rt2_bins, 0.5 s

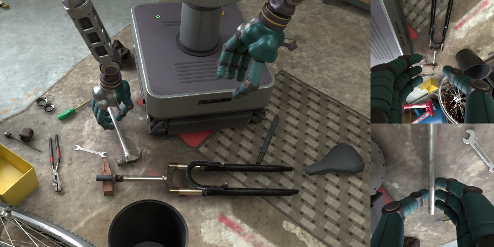R 196 -405 56, -9 -2 -100, 22 -98 0, 15, tips 0 -23 231, 37 20 235, 0 20 234, -37 19 234. L 500 -14 513, 0 -29 -96, 100 -6 2, 59, tips 0 45 232, 37 -41 234, 0 -42 235, -37 -41 234. Camera 1372 -420 1402, -62 18 -76, 20 98 7

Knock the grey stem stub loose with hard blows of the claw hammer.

0 147 91 139 125 141 183 255 128 128 128 128 128 128 128 128 128 128 128 128 128 128 128 128 128 128 181 128 128 128 128 128 128 128 128 128 128 128 128
